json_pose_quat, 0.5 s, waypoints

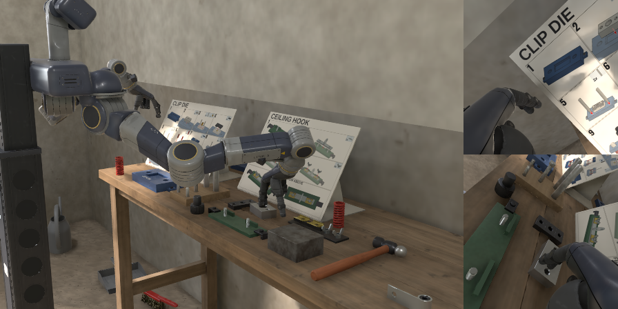R 461 -482 52, 0 0 -100, 15 99 0, 96, tips 15 -10 124, 24 102 125, 6 104 125, -10 40 66, -22 39 60. L 502 419 201, 0 0 -100, -100 0 0, 96, tips 15 12 123, 23 -106 124, 6 -106 125, -10 -40 66, -22 -39 60. Base. Camera -437 -1570 526, 56 80 -22, 82 -57 0
{"right": {"position": [0.461, -0.482, 0.052], "rotation": [0.001, -0.077, -0.997, 0.002], "gripper": 0.096, "thumb": [0.015, -0.010, 0.124], "index": [0.024, 0.102, 0.125], "middle": [0.006, 0.104, 0.125], "ring": [-0.010, 0.040, 0.066], "little": [-0.022, 0.039, 0.060]}, "left": {"position": [0.502, 0.419, 0.201], "rotation": [0.001, 0.708, -0.707, -0.001], "gripper": 0.096, "thumb": [0.015, 0.012, 0.123], "index": [0.023, -0.106, 0.124], "middle": [0.006, -0.106, 0.125], "ring": [-0.010, -0.040, 0.066], "little": [-0.022, -0.039, 0.060]}, "base": [0.000, 0.000, 0.000]}

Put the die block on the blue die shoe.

{"right": {"position": [0.465, -0.472, 0.062], "rotation": [0.002, -0.148, -0.989, 0.002], "gripper": 0.071, "thumb": [0.015, 0.004, 0.125], "index": [0.024, 0.090, 0.125], "middle": [0.006, 0.090, 0.125], "little": [-0.021, 0.039, 0.060]}, "left": {"ring": [-0.010, -0.040, 0.067], "little": [-0.021, -0.039, 0.060]}}
